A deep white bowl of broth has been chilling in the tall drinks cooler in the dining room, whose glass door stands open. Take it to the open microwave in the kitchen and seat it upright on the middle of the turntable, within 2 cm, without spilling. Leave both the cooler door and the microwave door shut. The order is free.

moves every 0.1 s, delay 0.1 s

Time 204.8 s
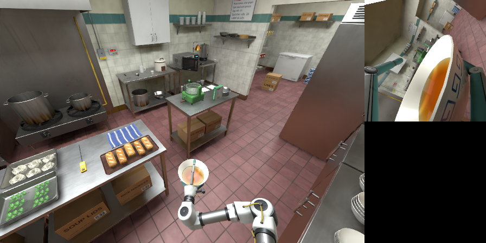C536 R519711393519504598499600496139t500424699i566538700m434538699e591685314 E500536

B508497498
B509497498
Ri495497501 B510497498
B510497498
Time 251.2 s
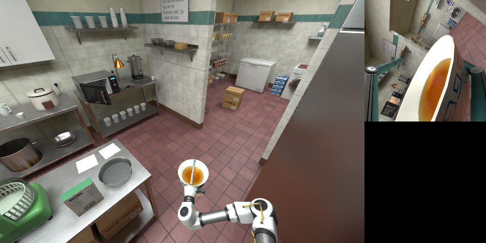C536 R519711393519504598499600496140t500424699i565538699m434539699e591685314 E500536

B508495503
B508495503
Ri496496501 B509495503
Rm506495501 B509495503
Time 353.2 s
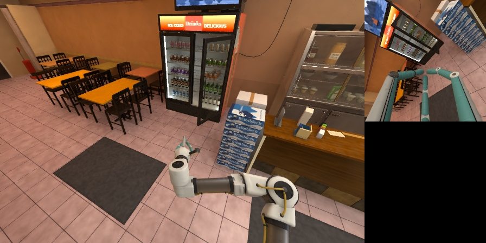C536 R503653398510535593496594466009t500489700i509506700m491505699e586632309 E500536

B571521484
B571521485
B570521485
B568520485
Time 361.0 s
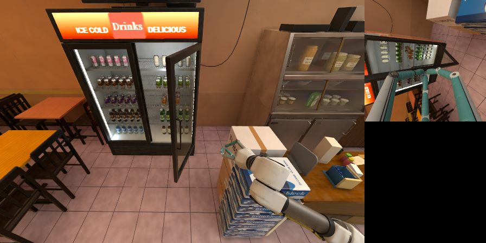C536 R558640373479553583463574444009t500489700i509506700m491505699e635648265 E500536

R568484470492496515500
R568485470492496516500
R567485470492495516500
R565486470492495515500
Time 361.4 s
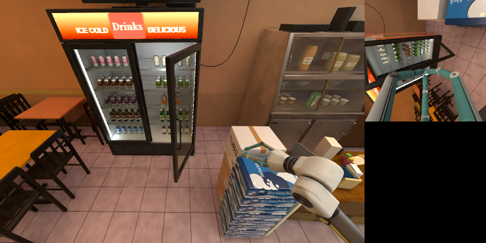C536 R579636363467555577454562436009t500489700i509506700m491505699e641655250 E500536

R560486472493496514500
R548488478494497511500
R534492484495498508500
R519495490
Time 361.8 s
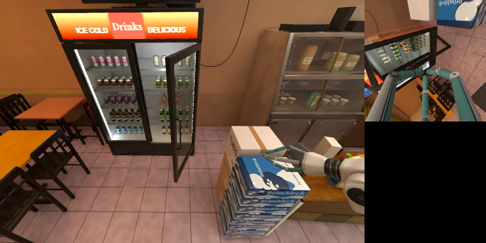C536 R598632355454554570448548429009t500489700i509506700m491505699e642659242 E500536

hold
hold
hold
R498498499
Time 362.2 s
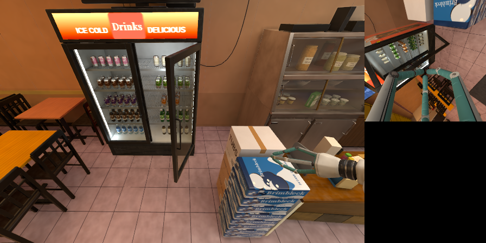C536 R603631352451555568447544427009t500489700i509506700m491505699e642659241 E500536

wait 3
R498498499
hold
hold
B501501500
B505502500
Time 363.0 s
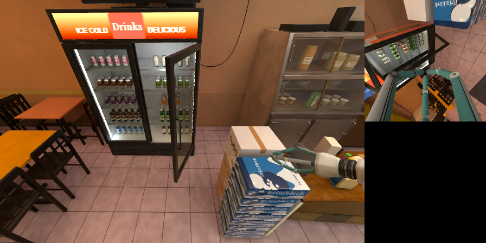C536 R603631352452555568447544427009t500489700i509506700m491505699e642659242 E500536

B511505500
B517507500
B522510500
B527512500
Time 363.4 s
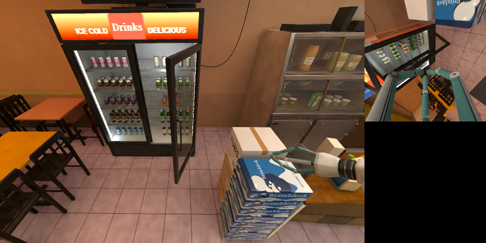C536 R602631353452555568447544427009t500489700i509506700m491505699e642659241 E500536

B533515500
B538517500
B543519500
B547520500
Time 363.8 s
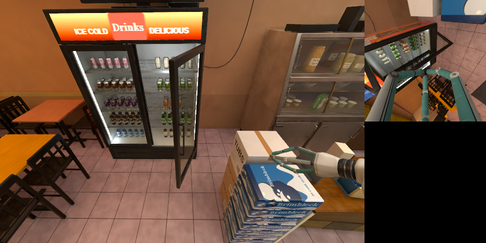C536 R602631352452555568447544427009t500489700i509506700m491505699e642659240 E500536

B551522500
B554524500
R498499499 B557526500
B560527500
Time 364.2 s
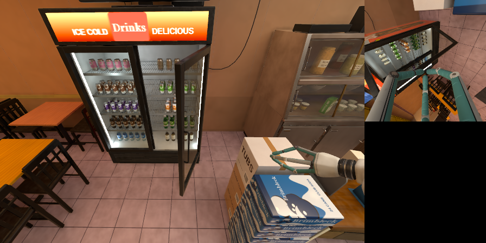C536 R602631352452555568447544427009t500489700i509506700m491505699e642659239 E500536

B563529500
B565530500
B566530500
B567530500
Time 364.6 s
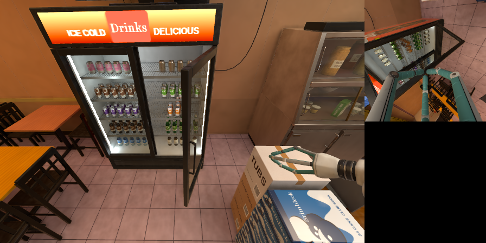C537 R598630350452554569447544428009t500489700i509506700m491505699e640659236 E500536

B568529500
B568529499
B567528500
B566529500
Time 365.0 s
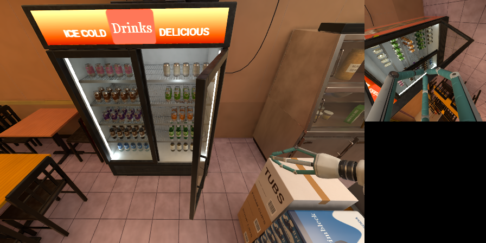C537 R600630350452555568447544427009t500489700i509506700m491505699e641659235 E500536

B564529500
B562528500
B560527499
B557525500
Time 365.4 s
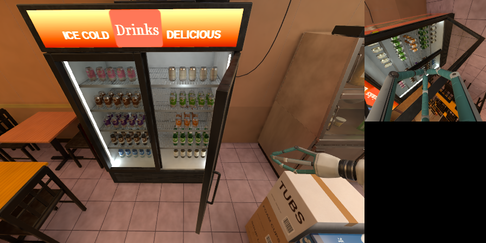C536 R602630352452555569448545427009t500489700i509506700m491505699e644659239 E500536

B554523500
B551522500
B547521500
B542519500
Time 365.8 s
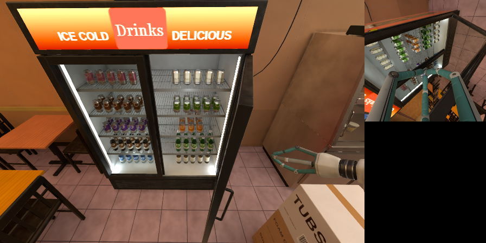C536 R603631352452555568447544427009t500489700i509506700m491505699e644659239 E500536

B537517500
B532514500
B526512500
B521509500
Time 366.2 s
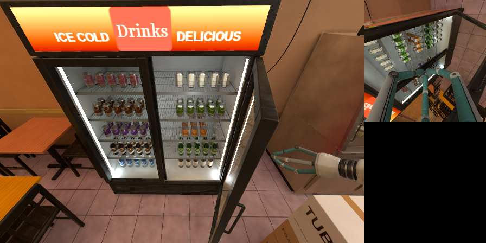C536 R603631352452555568448544427009t500489700i509506700m491505699e644659240 E500536

B516507500
B511505500
hold
hold
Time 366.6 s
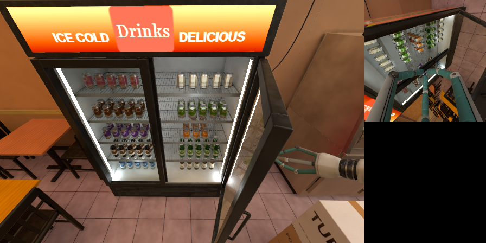C536 R603631352452555568447544427009t500489700i509506700m491505699e643659241 E500536

hold
hold
hold
hold
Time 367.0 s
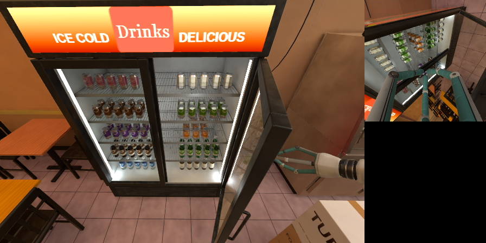C536 R603631352452555568447544427009t500489700i509506700m491505699e642659241 E500536

hold
hold
hold
R493499501
R487499503
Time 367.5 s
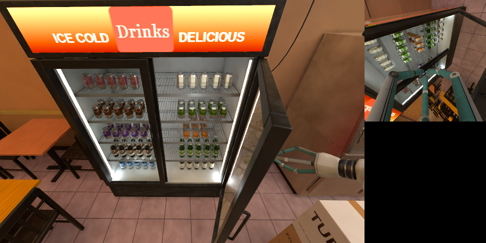C536 R603631352452555568447544427009t500489700i509506700m491505699e642659242 E500536

R475500508
R465501513
R457502516
R452502518501499499500
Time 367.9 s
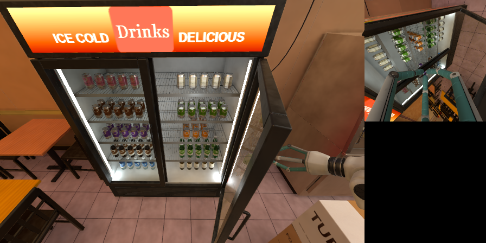C536 R595631355452555568447544427009t500489700i509506700m491505699e642658244 E500536

R449505519504497496500
R448508518507494493500
R450512517511492490500
R452514517513490488500
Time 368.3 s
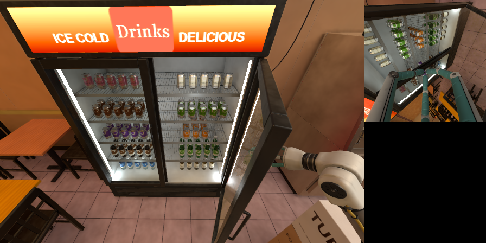C536 R580633362452554569452550428007t500489700i509506700m493504698e641656249 E500536

R448515521514490488500m492503503e498501510
R441516528514491488500m489506505e495497518
R438513533513493490500m489506505
R439509536512495491500m489506504
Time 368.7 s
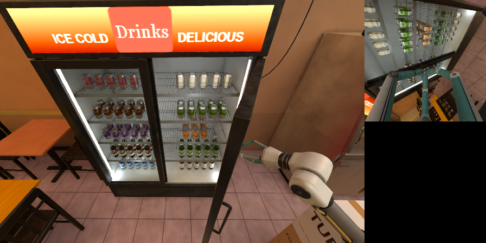C536 R564637369451550572467566432005t500489700i509506700m495503698e638655254 E500536

R441507538512497493500m491505503
R444506539511498494500
R447506541511499495500
R451506543511499495500m499501500
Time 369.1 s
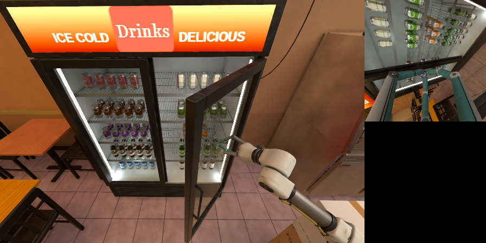C536 R547640382453545576475576440012t500489700i509506700m486508701e635652266 E500536

R456506546512500496500m503498499e480500538
R459506549512500495500m504498499
R460506550513500495500m504497499
R461506551513500495500t500499500
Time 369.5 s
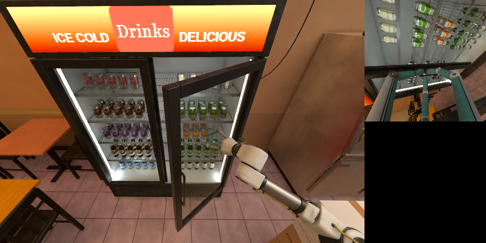C536 R533641397455538581480584449009t500490699i509506700m489506700e628651281 E500536

R464507552512500495500m501499499
R468506551512500495500t500498500
R473506550511501495500
R477506550511501494500
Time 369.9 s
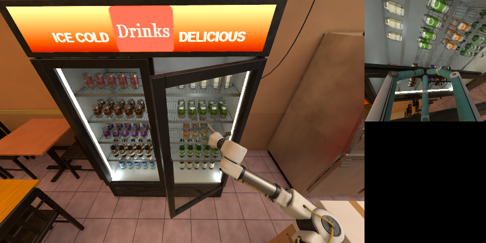C536 R523643414456530585485591461009t500489699i509506700m491505699e618653294 E500536

R479506550512501494500
R481505550512501494500
R483506548511501495500t500500501
R486505545509501496500
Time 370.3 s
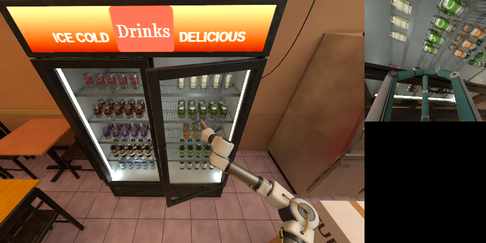C536 R517645431459522588491596472009t500489699i509506700m491505699e609657304 E500536

R489505542508501496500
R491503539508501496500
R493503538508501496500
R493503538508501496500
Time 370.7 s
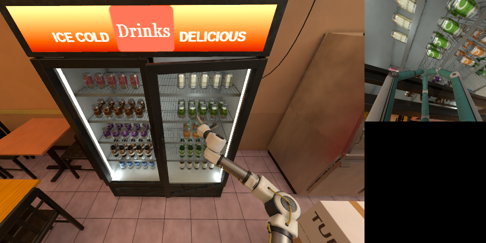C536 R514646445460516590495598481009t500489700i509506700m491505699e599661311 E500536

R494503535507501496500
R495504532507502496500t500499500
R496502529506502497500
R497501525505501497500
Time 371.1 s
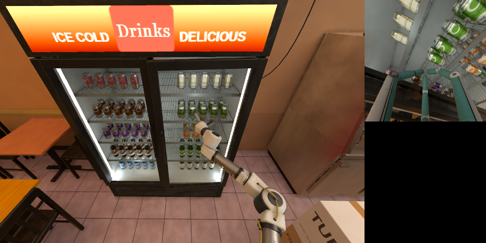C537 R513647456462511592499599488009t500489700i509506700m491505699e591664316 E500536

R497500521504501497500
R497500517504501497500
R498500511
hold
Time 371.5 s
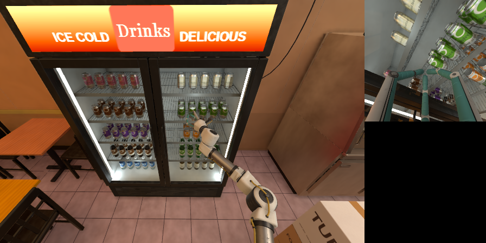C537 R512648463463508593502600493009t500489700i509506700m491505699e584665319 E500536

hold
hold
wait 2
R499498493t500495500i505502500m495503500
R501498486t500489500i510505500m490506500
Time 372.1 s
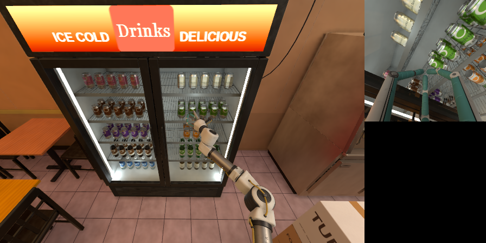C537 R512648464464507593502600494009t500489700i509506700m491505699e582666320 E500536

R503498473t500485500i514508500m486508501
R506499460t500484500i515509500m485509501
R507499446t500484500i515509500m485509500
R509499437t500484500i515508500m485509500
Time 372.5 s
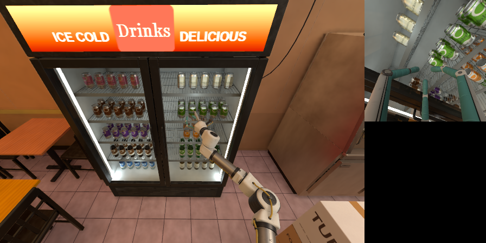C537 R514647458464507593502600494042t500472700i524514700m476514700e589667317 E500536

R510498431t500484500i514508500m485508500
R510498430t500484500i515509500m486508500
R509499435t500483500i515509500m486508500
R507499442t500483500i515509500m485509500
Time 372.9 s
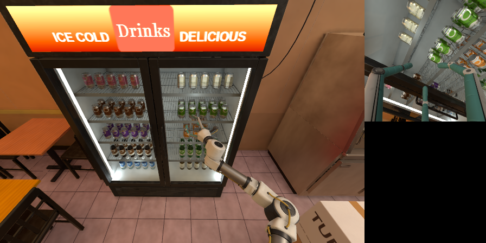C536 R517648438464507593502600494086t500450700i543525700m457525700e604670308 E500536

R505499455t500484499i515508499m485509499
R503499468t500484499i514508499m485509499
R501499482t500484500i514508500m485508500
Rt500484500i515509500m485508500
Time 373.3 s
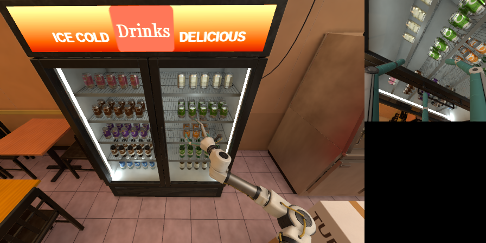C536 R519647422464507593502600494132t500427699i563536699m437536700e613671301 E500536

Rt500484500i515509500m486508500
Rt500488500i511506500m490506500
Ri505503500
hold
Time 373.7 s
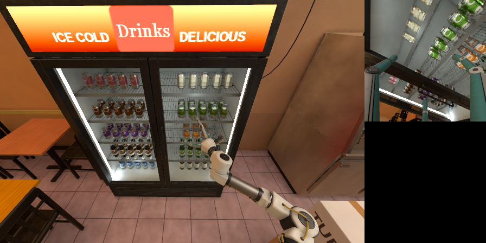C536 R519648420464507593502600494175t500406699i582547699m418547700e614671300 E500536

hold
hold
hold
hold
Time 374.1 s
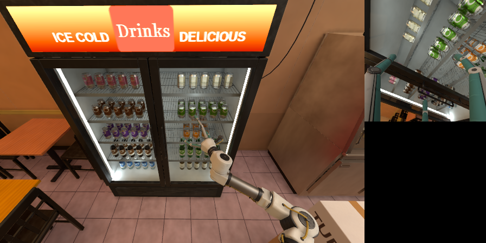C536 R519648420464507593502600494175t500404700i584548699m417548700e614671300 E500536

hold
hold
hold
hold
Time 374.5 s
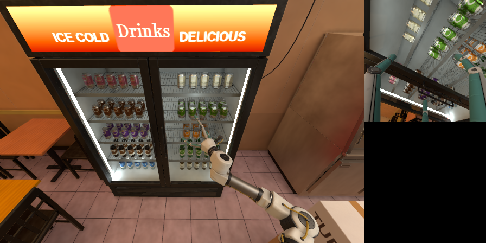C536 R519648420464507593502600494175t500404700i584548699m417548700e614671300 E500536

done
